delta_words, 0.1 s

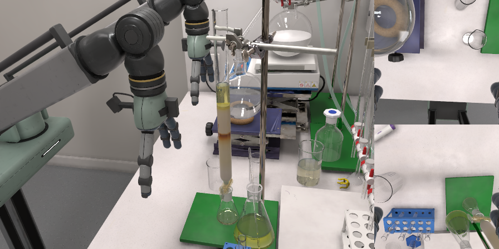R -82 364 523, 0 100 0, 26 0 96, 126, tips 0 -75 146, 12 74 147, -12 74 147. L 8 359 852, 0 100 0, -26 0 -96, 126, tips 0 75 145, 12 -74 147, -12 -74 147. Camera 607, -4 48 88, 100 9 0

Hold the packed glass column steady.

R up 21 L right 1 up 21
